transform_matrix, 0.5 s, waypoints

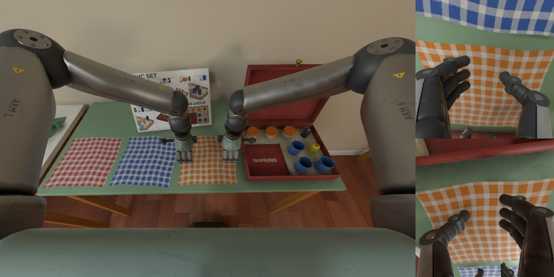R 482 -98 56, 1 1 -100, -100 1 -1, 46, tips 0 -33 145, 23 31 147, 0 31 147, -23 31 147. L 478 98 54, 0 1 -100, 100 1 0, 46, tips 0 33 145, 23 -31 147, 0 -31 146, -23 -31 147. Base. Head 0 54. Camera 128 -1 669, 58 0 -81, 0 -100 0
right matrix: -0.009 -1.000 0.009 0.482 -1.000 0.009 0.007 -0.098 -0.007 -0.008 -1.000 0.056; gripper: 0.046; thumb: 0.000 -0.033 0.145; index: 0.023 0.031 0.147; middle: 0.000 0.031 0.147; ring: -0.023 0.031 0.147
left matrix: -0.010 1.000 -0.005 0.478 1.000 0.010 0.007 0.098 0.007 -0.005 -1.000 0.054; gripper: 0.046; thumb: 0.000 0.033 0.145; index: 0.023 -0.031 0.147; middle: 0.000 -0.031 0.146; ring: -0.023 -0.031 0.147
base: 0.000 0.000 0.000
head: -0.001 0.948

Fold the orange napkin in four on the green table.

right matrix: -0.008 -1.000 0.009 0.481 -1.000 0.008 0.007 -0.099 -0.007 -0.009 -1.000 0.024; gripper: 0.047; middle: 0.000 0.031 0.146
left matrix: -0.011 1.000 -0.004 0.478 1.000 0.011 0.008 0.100 0.008 -0.004 -1.000 0.023; index: 0.023 -0.031 0.146; middle: 0.000 -0.030 0.146
